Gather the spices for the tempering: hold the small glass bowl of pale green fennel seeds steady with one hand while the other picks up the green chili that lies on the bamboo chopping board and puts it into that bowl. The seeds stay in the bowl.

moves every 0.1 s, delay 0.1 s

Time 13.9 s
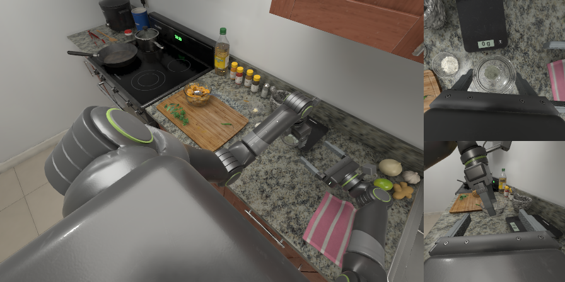C554 R595639339453505588588493547110e576623233 L585645357531594515545500410090e511617310

R503502498501506507500 L516497489501503499500
R501501499501504504500 L511497492500502499500
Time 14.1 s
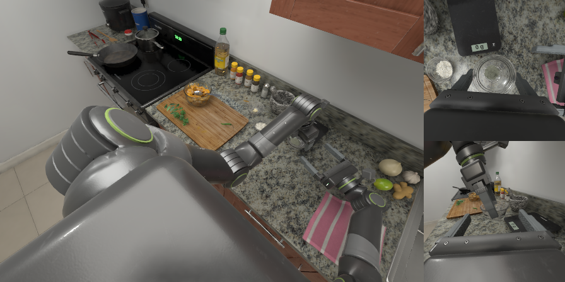C554 R596640339457502590590498543110e575624232 L590644354531594515542500409090e514616308

R500500499501502502500
L500498498
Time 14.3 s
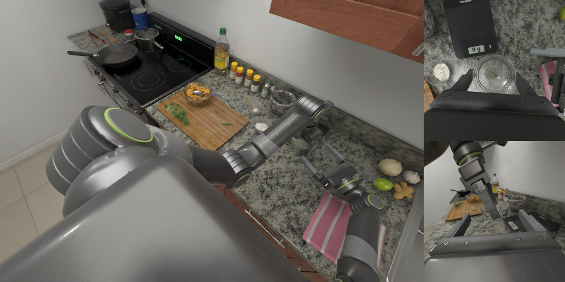C554 R596640339459500591591500541110e574624232 L591644354532594514541499409090e515615308

R499499499500500500500
R498499499 L499499499
R498499500
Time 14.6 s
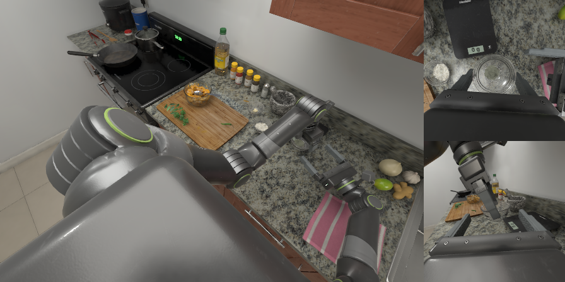C554 R596640339459500591591500541110e574624231 L591644353532594514541499409090e515615308

R495498508
R492498518
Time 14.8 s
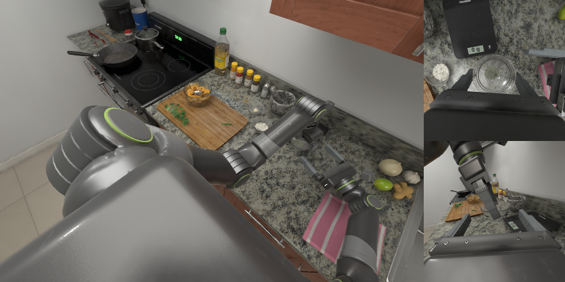C554 R596640340459500591591500541110e575623233 L591644354532594514541499409090e515615308

R489499524
R488498526
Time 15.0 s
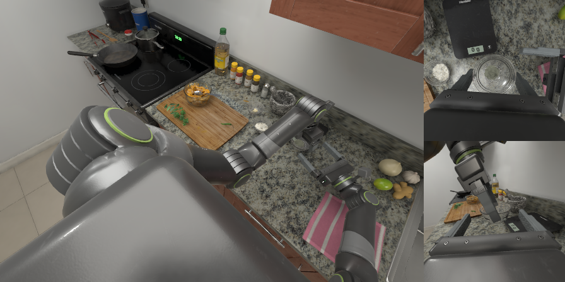C554 R594640345459500591591500541110e575621238 L591644354532594514541499409090e515615308

R489498523
R490498519
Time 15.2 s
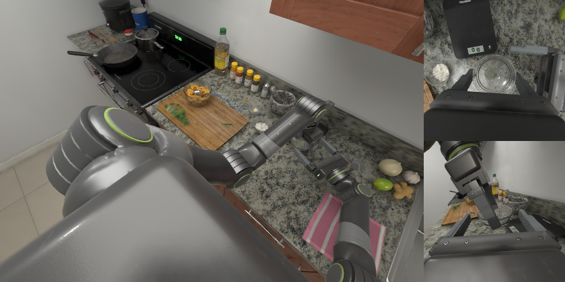C554 R592640350459500591591500541110e575617242 L591644353532594514541499409090e515615308

R493499513
R495498508
